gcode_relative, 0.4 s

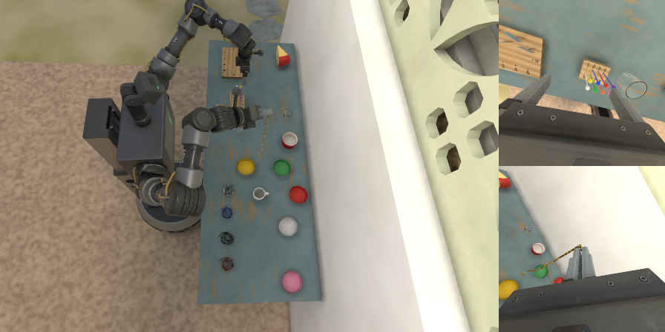R 540 -87 1391, 85 35 -39, 50 -32 80, 3. L 505 382 1046, 0 0 -100, 0 -100 0, 110. Base. Camera 364 -639 2248, 10 37 -92, 99 -9 7

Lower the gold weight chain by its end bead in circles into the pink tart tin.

T1 G91 G1 X0.2 Y0.2 Z11.0 A-0.3 B-2.1 C0.2 S3.5
